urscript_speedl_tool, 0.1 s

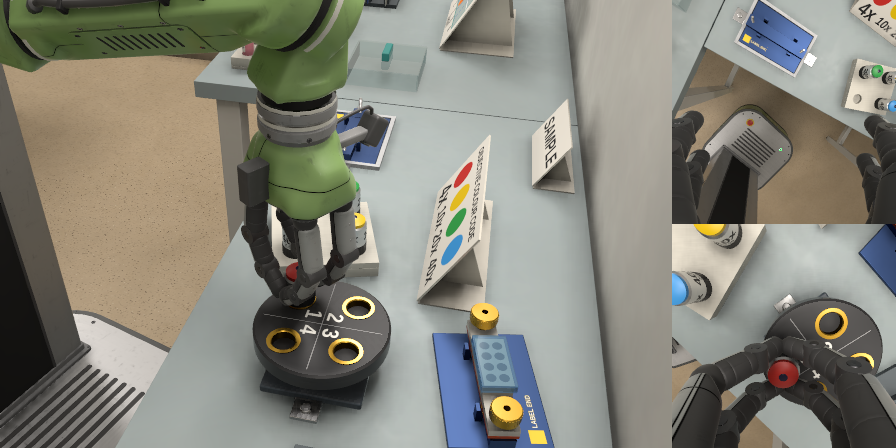R -26 407 469, 0 100 0, 67 0 -74, 0, tips 19 -7 146, 18 5 146, -18 6 146, -18 -6 146. L -109 259 826, 19 98 -11, 25 -15 -96, 126, tips 18 74 147, 18 -74 147, -18 -74 147, -18 74 147. Camera 481, 1 60 80, 100 -2 0

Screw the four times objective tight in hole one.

speedl(in_tool([-0.002, 0.003, -0.004, -0.04, 0.00, -0.30]), a=5) # right
rq_move(255) # right
set_thumb([0.000, -0.056, 0.011]) # right
set_index([0.000, 0.070, 0.020]) # right
set_middle([0.000, 0.075, 0.020]) # right
set_ring([0.000, -0.071, 0.019]) # right
speedl(in_tool([0.000, 0.000, 0.000, 0.00, 0.00, 0.00]), a=5) # left
rq_move(0) # left
set_thumb([0.000, 0.000, 0.000]) # left
set_index([0.000, 0.000, 0.000]) # left
set_middle([0.000, 0.000, 0.000]) # left
set_ring([0.000, 0.000, 0.000]) # left
